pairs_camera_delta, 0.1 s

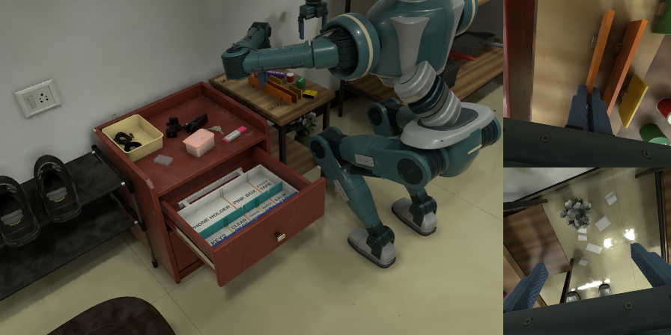R 261 -575 1910, 7 77 63, 83 -40 39, 110. L 45 -318 1709, 6 77 63, 76 -45 46, 4. Base. Camera 1386, -7 -77 -64

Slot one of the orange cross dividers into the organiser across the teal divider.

R: position x=+0 y=+0 z=+0 | L: position x=-5 y=-25 z=-25 rotation rx=+0.2 ry=+1.5 rz=+1.3 grip=-4 | base forward=+0 left=+0 turn_left=+0.0
